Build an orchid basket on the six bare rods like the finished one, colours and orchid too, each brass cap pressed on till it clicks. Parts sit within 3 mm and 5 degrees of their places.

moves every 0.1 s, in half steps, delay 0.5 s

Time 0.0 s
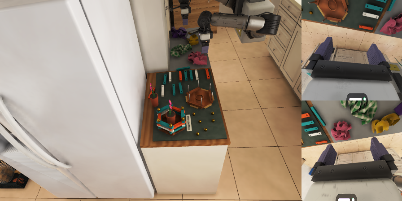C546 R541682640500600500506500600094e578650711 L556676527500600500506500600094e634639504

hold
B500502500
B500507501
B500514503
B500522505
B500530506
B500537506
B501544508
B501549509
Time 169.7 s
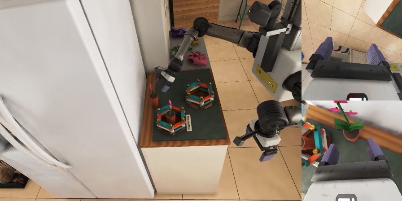C546 R481724499437570467454500589078e559662572 L573676350500600500485500599094e654639344

hold
R492508497
R483518492e489524491
R472528485e481550490
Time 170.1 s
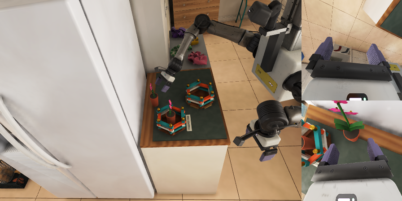C546 R481724499437570467454500589078e559657569 L573676350500600500485500599094e654639344

R466536483e479564490
R462542482e477558476
R464540482
R470534483
R477526488
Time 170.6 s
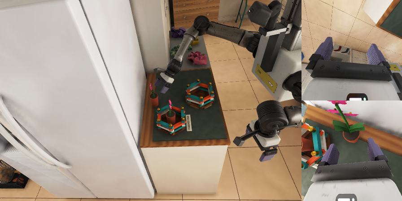C546 R477727497437571467454500589078e557662568 L573676350500600500485500599094e654639344

R483518492
R487512493
R492508497
hold
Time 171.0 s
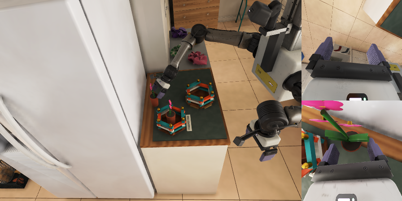C546 R470736494437571467454500589078e553672562 L573676350500600500485500599094e654639344

hold
hold
hold
R500500500500500500496
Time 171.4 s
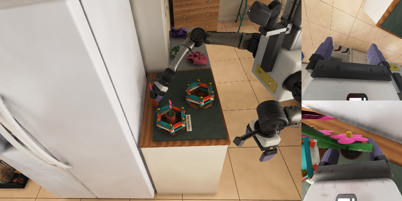C546 R467739492437571467454500589078e552675559 L573676350500600500485500599094e654639344

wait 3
R500500500500500500496
hold
R500500500500500500496
hold
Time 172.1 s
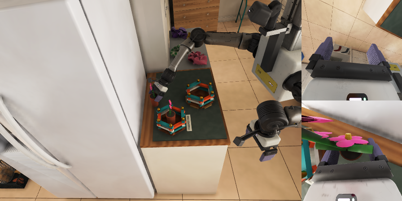C546 R467739492437570467454500589074e552675559 L573676350500600500485500599094e654639344

R500500500500500500496
hold
R500500500500500500496
hold
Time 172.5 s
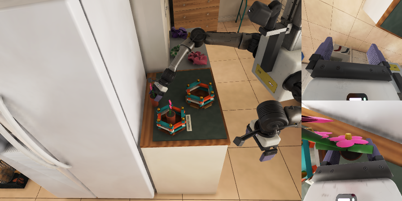C546 R467739492437570467454500589067e552675559 L573676350500600500485500599094e654639344

R500500500500500500496
hold
R500498500
R500486500
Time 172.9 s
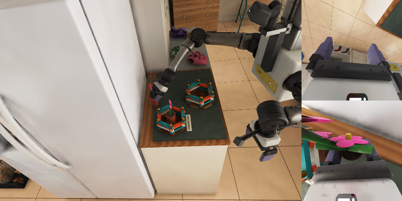C546 R467739492437570467454500589059e552675559 L573676350500600500485500599094e654639344

R502470502500502500500
R508444501500512500500
R520430502500526498500
R532436501502542496500
R541454504502554496500
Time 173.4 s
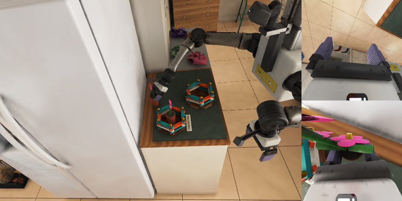C546 R467738492437571467454500589058e552675559 L573676350500600500485500599094e654639344

R546470501502560496500e509452469
R549476503499562494500e506458459
R548478501499562494500
R551480503499562494500
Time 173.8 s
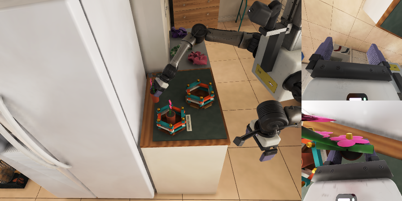C546 R471726493434572479470500595058e554665559 L573676350500600500485500599094e654639344

R551482503499562494500
R553484503497562492500
R552482501495562490500
R554482501495562490500
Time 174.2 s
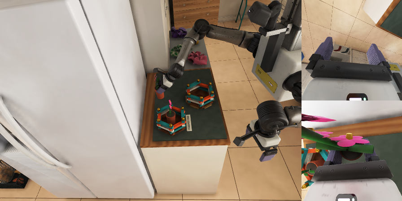C546 R481720494433574508513501599058e555657553 L573676350500600500485500599094e654639344

R552484501493562491500
R554486501491560489500
R554488501487560489500
R554488499487560491500e503492492
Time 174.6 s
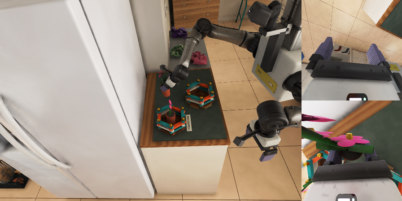C546 R491716494446577533554501584058e556653545 L573676350500600500485500599094e654639344

R554490497485560491500e504492496
R552488497485560493500
R552488499485560495500
R552488499486560497500
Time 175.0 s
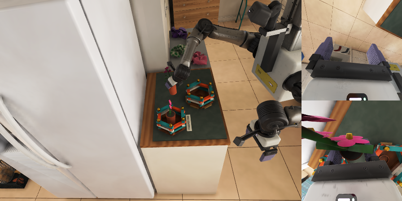C546 R502713495469583546584501554058e556652541 L573676350500600500485500599094e654639344

R552492499488560499500
R552494501490560499500
R554496501494562501500
R555496503496562500500e508484521
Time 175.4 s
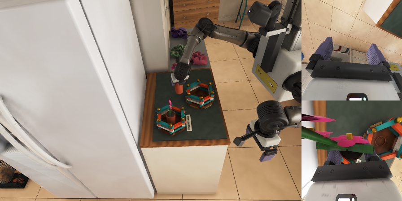C546 R513711494493589546599501514058e557650541 L573676350500600500485500599094e654639344

R555498503498562500500
R553500503500560498500
R551504503504560496500
R549504503507560493500
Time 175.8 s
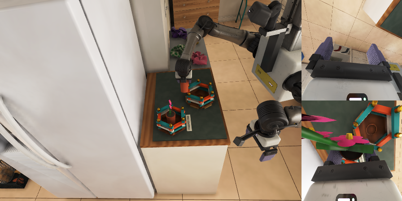C546 R525709494511592538596500471058e558649547 L573676350500600500485500599094e654639344

R541508504513558487500
R534512503514556478500e496508500
R530518503515552472500
R526522503515548468500
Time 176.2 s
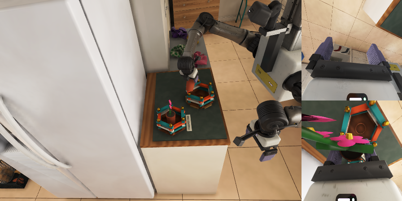C546 R536710495527592530574499433058e560647551 L573676350500600500485500599094e654639344

R522528502511542469500
R518532500508536475500
R512528501504524483500
R504524502501512492500
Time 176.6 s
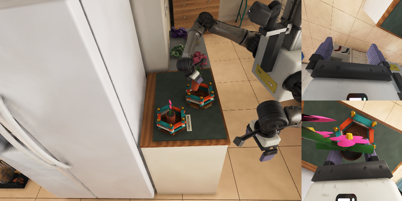C546 R544712495550584523542500409058e559648553 L573676350500600500485500599094e654639344

R500514500
R500508500
hold
R500502500
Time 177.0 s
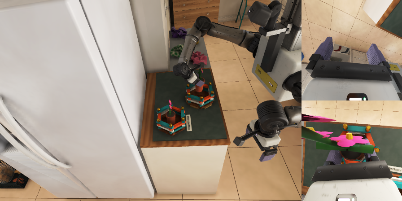C546 R548718496569571512517500401058e556655554 L573676350500600500485500599094e654639344

hold
hold
R500510500
R498524500
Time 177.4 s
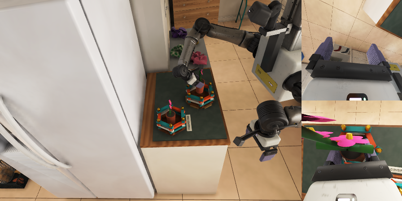C546 R548720496570571511516500401058e556657555 L573676350500600500485500599094e654639344

R500540500
R500548498
R500548498
R498540500e488540501
R498530500e493532507
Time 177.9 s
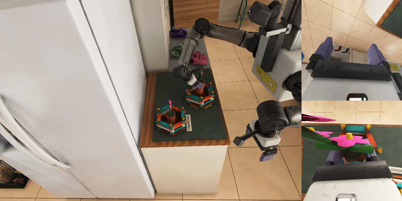C546 R548722496570571511516500401058e556657555 L573676350500600500485500599094e654639344

R498522502e494524505
R500516500e498510500
R500514500
hold
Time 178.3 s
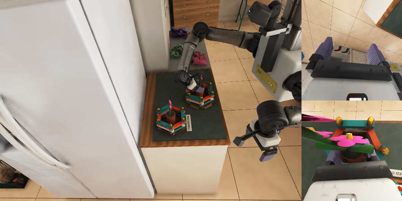C546 R548732495570571511516500401058e553665554 L573676350500600500485500599094e654639344

hold
R500502500
hold
R500504500500500500520
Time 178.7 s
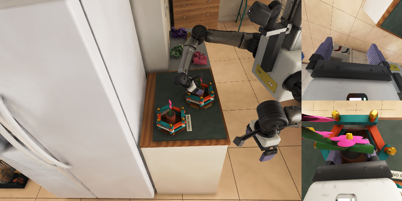C546 R548737496570571511516500401058e552668554 L573676350500600500485500599094e654639344

hold
hold
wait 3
R500498500
hold
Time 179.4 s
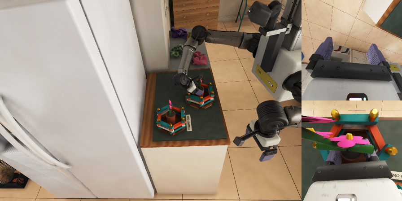C546 R547737496570570511516500401058e552668554 L573676350500600500485500599094e654639344

R498498498
R490490497
R479478496
R463462496
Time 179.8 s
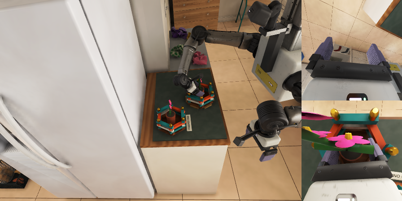C546 R548737496570571511516500401078e552668554 L573676350500600500485500599094e654639344

R451450493
R449438491
R453430491
R457420494
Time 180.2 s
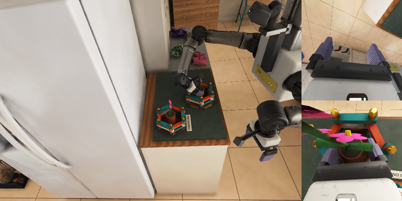C546 R546735495570570511516500401078e552668553 L573676350500600500485500599094e654639344

R461412494
R465414495
R471424495e507472473
R482446498e506478477
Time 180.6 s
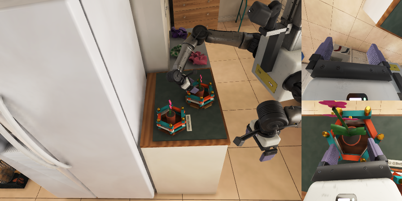C546 R536723494570571511516500401078e552665549 L573676350500600500485500599094e654639344

R490466497
R494484499
R498494500
hold
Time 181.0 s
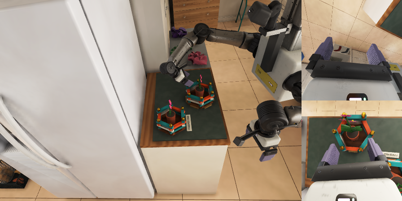C546 R528705493570571511516500401078e554659544 L573676350500600500485500599094e654639344

hold
hold
hold
hold
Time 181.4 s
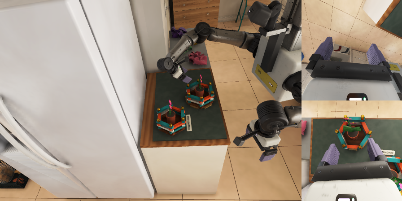C546 R526701492570571511516500401078e554657542 L573676350500600500485500599094e654639344

hold
hold
hold
hold
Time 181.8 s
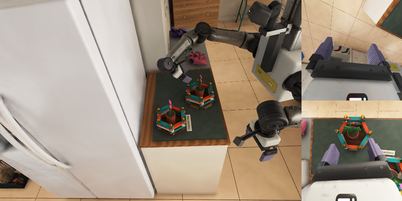C546 R527701492570571511516500401078e554657542 L573676350500600500485500599094e654639344

hold
hold
hold
hold
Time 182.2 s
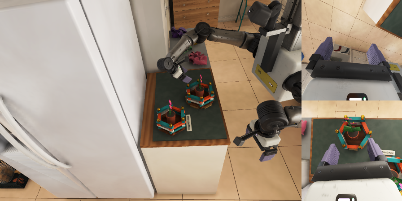C546 R527701492570571511516500401078e554657542 L573676350500600500485500599094e654639344

done
